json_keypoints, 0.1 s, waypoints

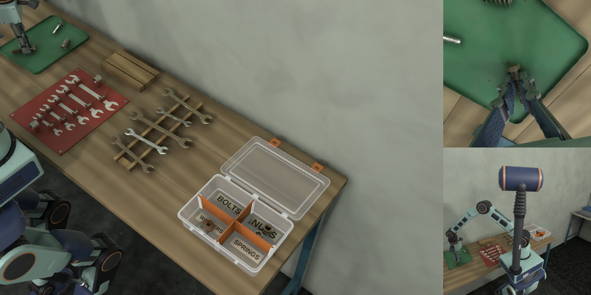R 399 423 827, 0 0 -100, -61 -80 0, 10. Base. Camera -140 -866 1851, 48 40 -79, 64 -77 0
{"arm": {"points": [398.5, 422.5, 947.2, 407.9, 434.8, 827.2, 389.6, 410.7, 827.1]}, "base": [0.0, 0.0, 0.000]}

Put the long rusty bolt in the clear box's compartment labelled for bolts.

{"arm": {"points": [399.0, 420.3, 965.7, 405.3, 428.5, 845.7, 393.2, 412.6, 845.6]}, "base": [-0.6, -0.3, 0.001]}
